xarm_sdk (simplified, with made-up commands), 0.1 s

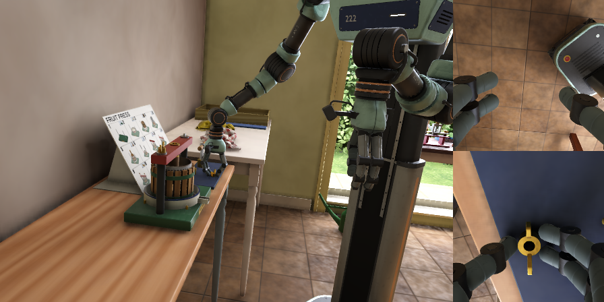R 249 -534 789, 1 1 -100, 56 -83 0, 19, tips 0 -19 146, 12 18 147, -12 18 147. L 444 211 1040, 0 0 -100, -68 -73 0, 56, tips 0 38 145, 12 -36 147, -12 -36 147. Base. Camera 1022 540 1228, -59 -76 -25, -80 60 7
right.set_servo_cartesian([248.7, -533.6, 789.1, -179.9, -0.4, 33.8])
right.set_gripper_position(130)
right.move_thumb(0.0, -18.8, 145.9)
right.move_index(11.5, 17.7, 146.8)
right.move_middle(-11.5, 17.6, 146.7)
left.set_servo_cartesian([444.2, 211.0, 1040.2, -179.9, 0.2, -42.9])
left.set_gripper_position(380)
left.move_thumb(0.0, 37.6, 145.1)
left.move_index(11.5, -36.0, 146.7)
left.move_middle(-11.5, -35.9, 146.7)
base.move(0.0, 0.0, 0.0)

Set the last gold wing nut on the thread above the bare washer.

right.set_servo_cartesian([248.5, -533.7, 788.8, -179.9, -0.4, 33.8])
right.set_gripper_position(0)
right.move_thumb(0.0, -12.7, 145.9)
right.move_index(11.5, 11.6, 146.9)
right.move_middle(-11.5, 12.5, 146.7)
left.set_servo_cartesian([444.2, 211.1, 1040.2, -179.9, 0.2, -42.9])
left.set_gripper_position(384)
left.move_thumb(0.0, 38.0, 145.1)
left.move_index(11.5, -36.4, 146.7)
left.move_middle(-11.5, -36.3, 146.8)
base.move(0.1, -0.1, 0.0)
